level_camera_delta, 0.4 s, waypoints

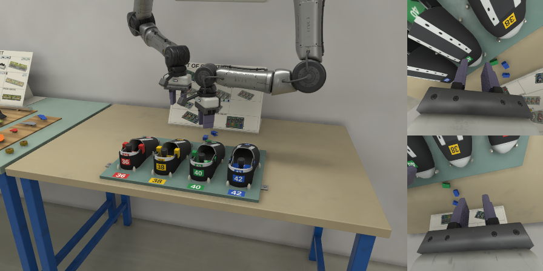R -92 362 1179, 1 100 0, -97 1 25, 30. L 16 408 1069, 0 100 0, -39 0 92, 30. Base. Camera 538, 1 39 92, 100 -2 0

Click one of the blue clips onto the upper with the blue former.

R500500500 L515504555500566500500
